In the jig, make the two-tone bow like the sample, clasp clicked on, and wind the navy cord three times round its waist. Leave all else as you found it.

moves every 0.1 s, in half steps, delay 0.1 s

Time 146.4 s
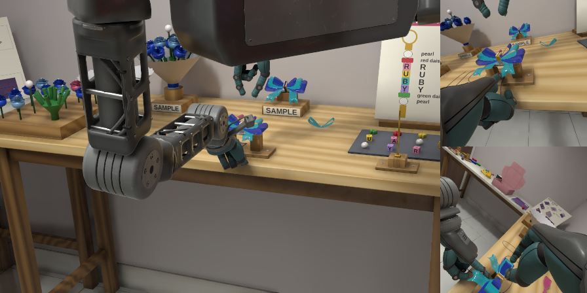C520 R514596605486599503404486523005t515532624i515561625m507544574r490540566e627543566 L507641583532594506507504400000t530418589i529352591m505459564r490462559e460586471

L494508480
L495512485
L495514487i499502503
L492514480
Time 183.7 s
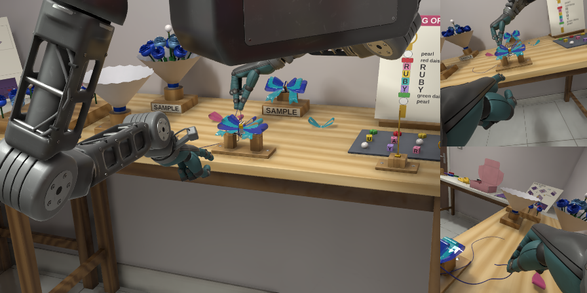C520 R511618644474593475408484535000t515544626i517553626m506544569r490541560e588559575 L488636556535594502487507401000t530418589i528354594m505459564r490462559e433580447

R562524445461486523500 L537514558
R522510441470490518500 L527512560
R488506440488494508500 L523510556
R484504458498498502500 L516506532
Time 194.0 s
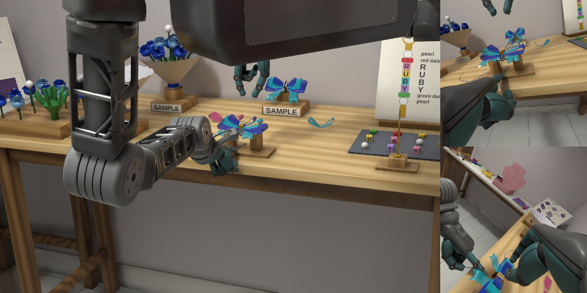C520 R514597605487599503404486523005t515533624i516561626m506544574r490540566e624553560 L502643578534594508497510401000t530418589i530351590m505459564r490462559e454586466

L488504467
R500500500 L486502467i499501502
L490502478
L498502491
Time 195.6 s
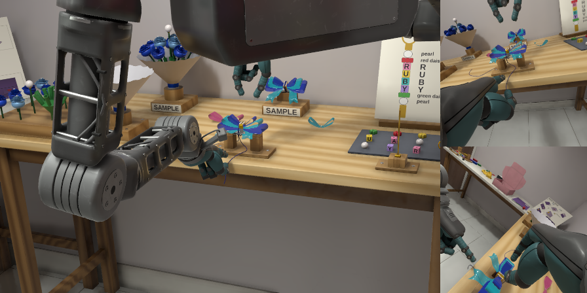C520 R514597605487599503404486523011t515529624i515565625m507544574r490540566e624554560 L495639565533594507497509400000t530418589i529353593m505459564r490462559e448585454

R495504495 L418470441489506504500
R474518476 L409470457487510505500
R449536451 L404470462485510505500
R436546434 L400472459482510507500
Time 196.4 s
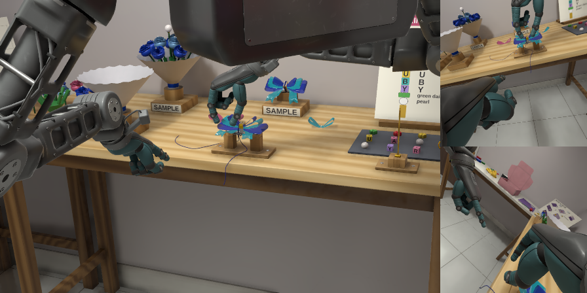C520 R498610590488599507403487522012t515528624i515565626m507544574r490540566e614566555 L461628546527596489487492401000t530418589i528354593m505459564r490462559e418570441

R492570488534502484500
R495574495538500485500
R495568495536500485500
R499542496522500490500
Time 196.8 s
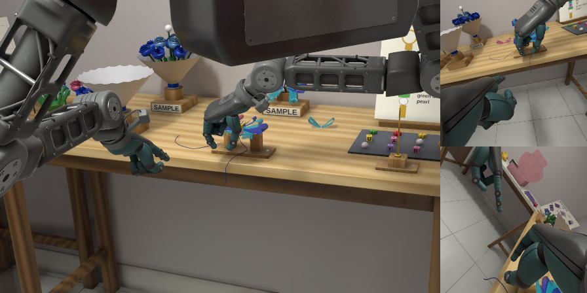C520 R496625588499595531402492520012t515528624i515565626m507544574r490540566e608573547 L461628546527595489487492401000t530418589i528354593m505459564r490462559e418570442

R500514500
hold
hold
hold
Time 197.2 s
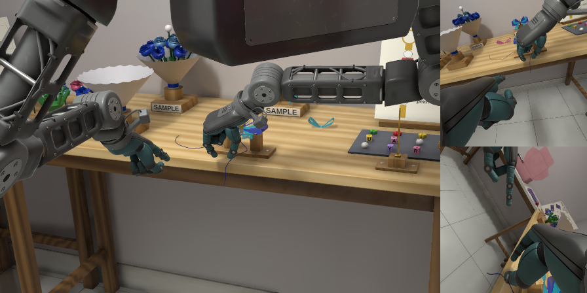C520 R496628588501593537402494519012t515528624i515565626m507544574r490540566e606576543 L461628546527595489487492401000t530418589i528354593m505459564r490462559e418570442

hold
hold
R498518498520512490500
R495538495537524479500
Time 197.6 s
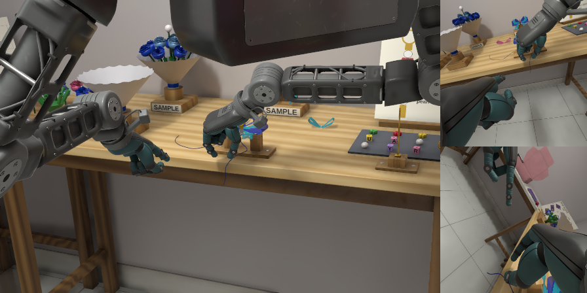C520 R497629588502592539402494520012t515528624i515565626m507544574r490540566e606576543 L461628546527595489487492401000t530418589i528354593m505459564r490462559e418570442

R490544488541528478500
R495538495537526479500
R504526509523516486500
R507514518
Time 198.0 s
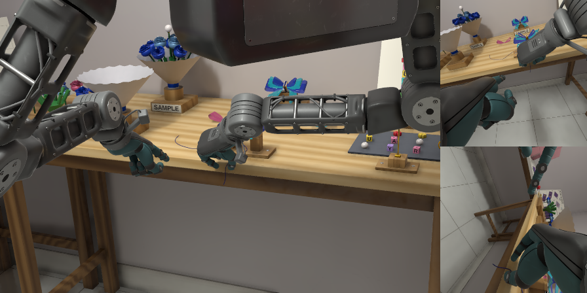C520 R496637588525577559407501537012t515528624i515565626m507544574r490540566e595584529 L461628546527596489487492401000t530418589i528354593m505459564r490462559e418570442

R507506516
R503502505502500500500
hold
hold
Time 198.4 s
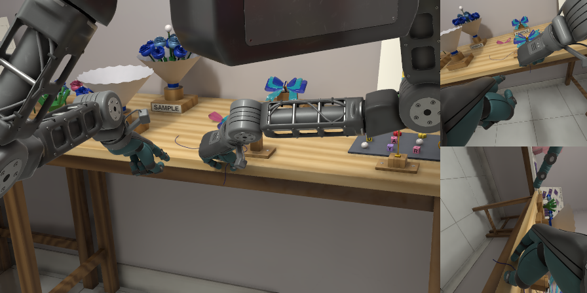C520 R498638590526575561408501538012t515528624i515565626m507544574r490540566e594584529 L461628546527595489487492401000t530418589i528354593m505459564r490462559e418570442

Rt500505500i501495500
hold
Rt500505500i501494500
Rt500505500i500494500
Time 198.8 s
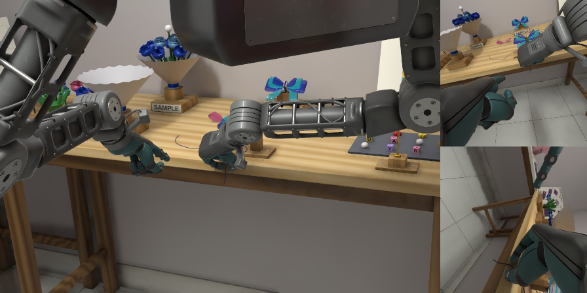C520 R498638590526575561408501538006t515532624i516561626m507544574r490540566e594584529 L461628546527595489487492401000t530418589i528354593m505459564r490462559e418570442

Rt500504500i500495500
Rt500504500i501494500
Rt500505500i501494500
Rt500505500i501495500
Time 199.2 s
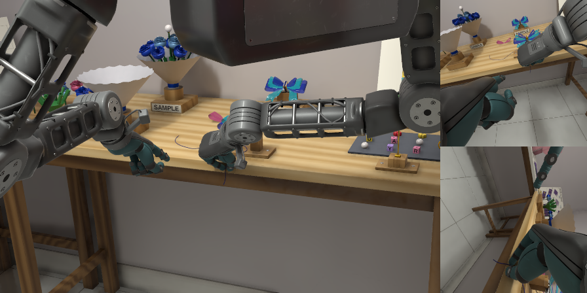C520 R498638590526575561408501538000t515537624i516555626m506544574r490540566e594584529 L461628546527595489487492401000t530418589i528354593m505459564r490462559e418570442

Rt499505500i500495499
Rt500506500i501494498
Rt500507499
hold
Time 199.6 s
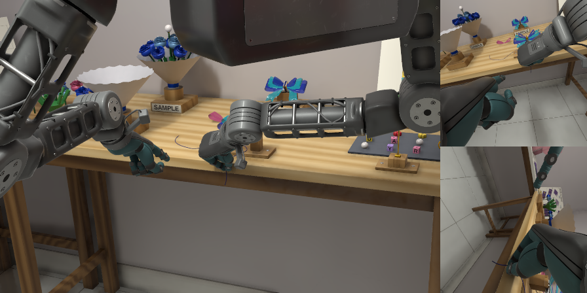C520 R498638590526575561408501538000t515541625i517551626m506544574r490540566e594584529 L461628546527595489487492401000t530418589i528354593m505459564r490462559e418570442

Rt500505498m500499499
Rt500505497i500495498m500499497r500500498
Rr500500497
Rt501506498m500500497
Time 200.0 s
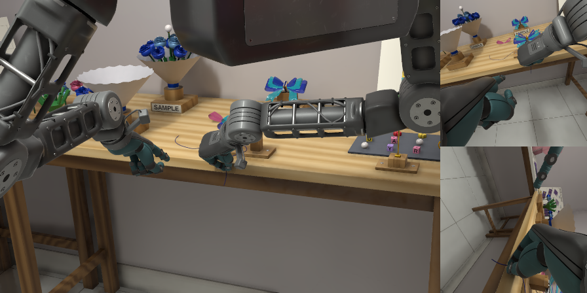C520 R498638590526575561408501538000t515541625i517551625m506543573r490540565e594584529 L461628546527595489487492401000t530418589i528354593m505459564r490462559e418570442

Rm500500497r500500497
Rr500501498
R497496495m500500498r500501498
R493486484
R492472478493496503500
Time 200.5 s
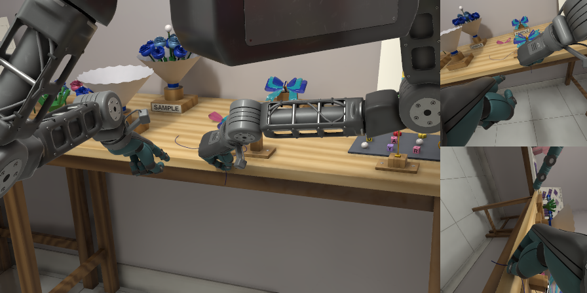C520 R497637590526575561408501538000t515542625i517551625m507543569r490541561e594584528 L461628546527595489487492401000t530418589i528354593m505459564r490462559e418570442

R499452485479486512500
R509438498465478520500
R512432502459472522500
R508442500464474519500
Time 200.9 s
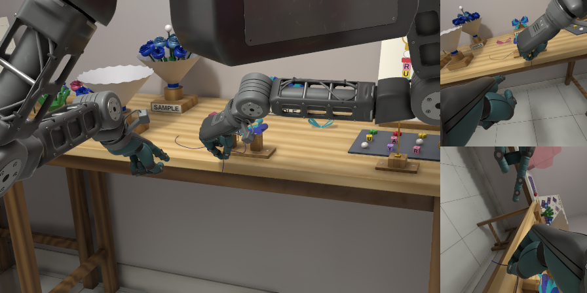C520 R497627586512587549404498528000t515542625i517551625m507543569r490541561e600582532 L461628546528595489487492401000t530418589i528354593m505459564r490462559e418570442

R502468498479486512500
R500490498493496505500
R498500498
hold
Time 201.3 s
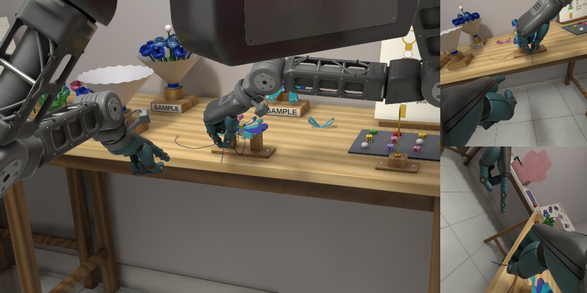C520 R497621586501593537402494519000t515542625i517551625m507543569r490541561e607576541 L461628546527595489487492401000t530418589i528354593m505459564r490462559e418570442

hold
hold
R500478500476500509500
R500456502451500521500
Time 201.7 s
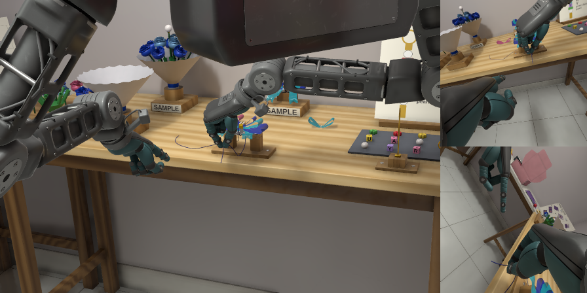C520 R497621586501593538402494519000t515542625i517551625m507543569r490541561e607576541 L461628546527595489487492401000t530418589i528354593m505459564r490462559e418570442

R501444506442500525500
R502446502442500525500
R500448500442500525500
R500448502440500527500
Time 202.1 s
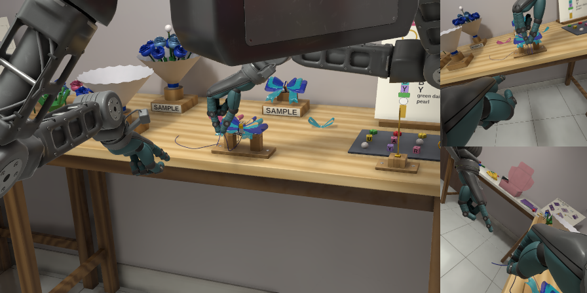C520 R496610584483598495404485524000t515542625i517551625m507543569r490541561e612570550 L461628546527595489487492401000t530418589i528354593m505459564r490462559e418570442

R500448510440500527500
R504448519444500523500
R511444537464500515500
R515442556
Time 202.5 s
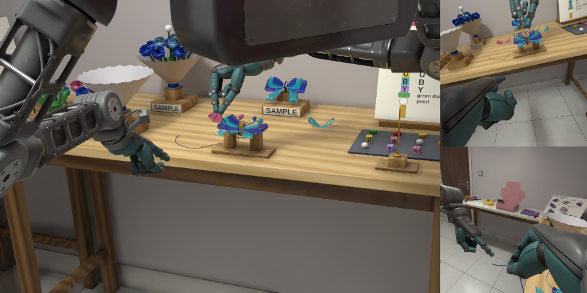C520 R496598586467584457407480532000t515542625i517551625m507543569r490541561e612567554 L461628546527595489487492401000t530418589i528354593m505459564r490462559e418570442

R524444574
R528450585
R534460593
R535474589
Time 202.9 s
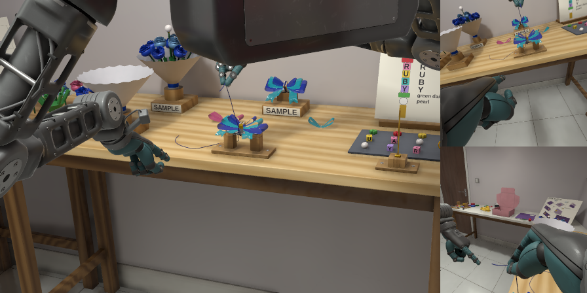C520 R502587602466583455408479532000t515542625i517551625m507543569r490541561e610563561 L461628546527596489487492401000t530418589i528354593m505459564r490462559e418570442

R525486558
hold
R500502500500500500500
hold
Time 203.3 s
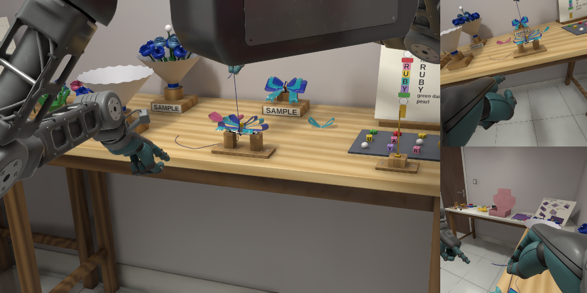C520 R506584612466583455408479532000t515542625i517551625m507543569r490541561e608561566 L461628546527595489487492401000t530418589i528354593m505459564r490462559e418570442

R500500500
hold
hold
R503504507 L508502502
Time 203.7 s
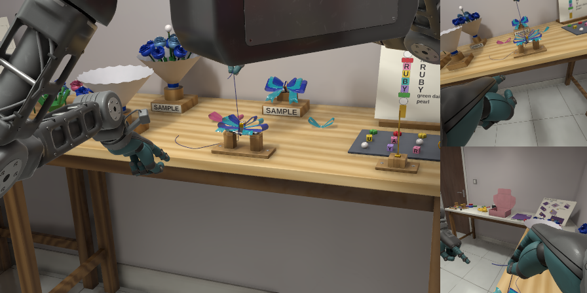C520 R506584612466583455408479532000t515542625i517551625m507543569r490541561e608561566 L461628546527595489487492401000t530418589i528354593m505459564r490462559e418570442

R517520538 L542512513507500497500
R532540572 L581524524513500495500
R538556583 L604532531518500491500
R534568574 L602530533518500493500
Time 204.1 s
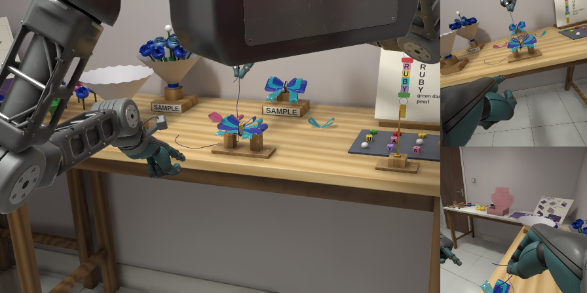C520 R510590622466583455408479532000t515542625i517551625m507543569r490541561e605561568 L473631550530595495487499401000t530418589i528354593m505459564r490462559e423574443

R523576549 L584526537513500495500
R515580527 L569522544509500496500
R509580508 L551518553
R505576495 L537514558502500498500
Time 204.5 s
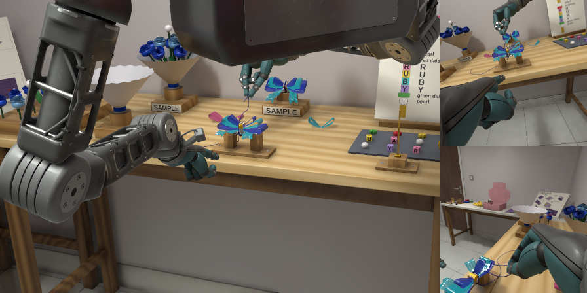C520 R515606632465582455408479532000t515542625i517551625m507543569r490541561e597561571 L490637559534594503487508401000t530418589i528354593m505459564r490462559e437582449

R506566483 L531512561
R506552479 L527510557
R505530485 L517506536
R501510494
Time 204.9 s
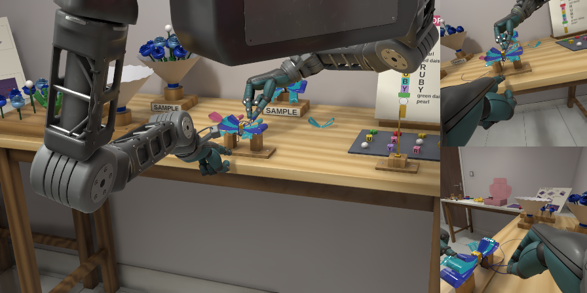C520 R516619628466583455408479532000t515542625i517551625m507543569r490541561e594565568 L497639571534594503487508401000t530418589i528354593m505459564r490462559e444584461

hold
hold
hold
hold
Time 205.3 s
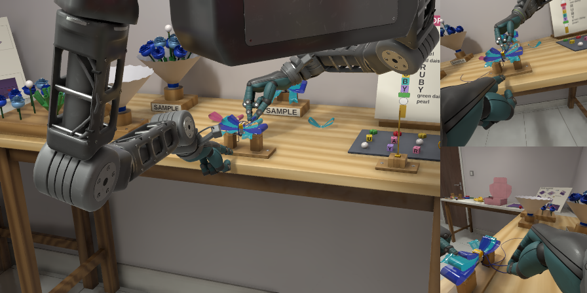C520 R516620628466583455408479532000t515542625i517551625m507543569r490541561e595565567 L497639572534594503487508401000t530418589i528354593m505459564r490462559e445585462

L500500500
R500498500
hold
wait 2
R505524495512516492500
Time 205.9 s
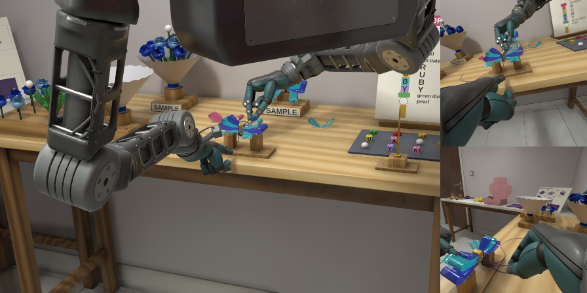C520 R516619628466583455408479532000t515542625i517551625m507543569r490541561e595565567 L497639572534594503487508401000t530418589i528354593m505459564r490462559e445585462

R511542486523532488500
R507536473518526491500
R494516468509514496500
R483504472
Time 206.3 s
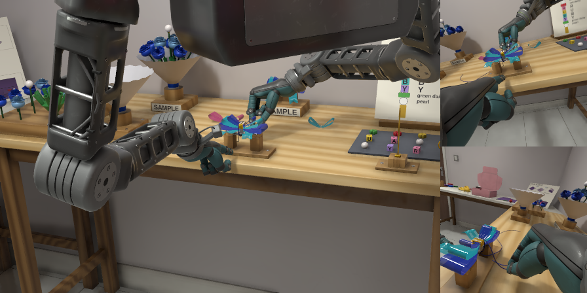C520 R518626625465589469412481544000t515542625i517551625m507543569r490541561e603569559 L497640571535594503487508401000t530418589i528354593m505459564r490462559e445585462

R484504468
R487504465e515500487
R487504465
R491510476
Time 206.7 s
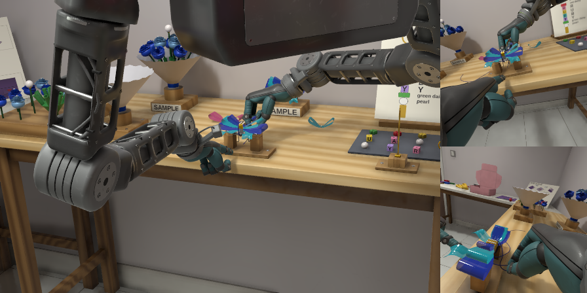C520 R515627619465589472413481545000t515542625i517551625m507543569r490541561e607570555 L497639572534594503487508401000t530418589i528354593m505459564r490462559e445584462

R495516487
R497512493
hold
hold
